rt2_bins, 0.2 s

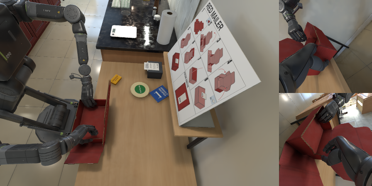R 487 -358 892, 52 4 -85, 7 99 9, 14, tips 15 32 123, 19 61 125, 4 61 124, -12 59 120, -28 61 109. L 430 -120 822, 31 -14 -94, 13 99 -10, 4, tips 16 -43 121, 21 -62 124, 4 -61 124, -12 -60 121, -27 -60 109. Base. Camera 686 -585 1647, 6 56 -82, 100 1 7

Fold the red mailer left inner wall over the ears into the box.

0 124 121 153 133 134 114 194 128 125 129 129 132 129 128 133 129 128 131 130 128 133 128 128 128 128 128 128 128 255 128 128 128 128 128 128 128 128 128 128 128 128 128 128 128 128 128 128
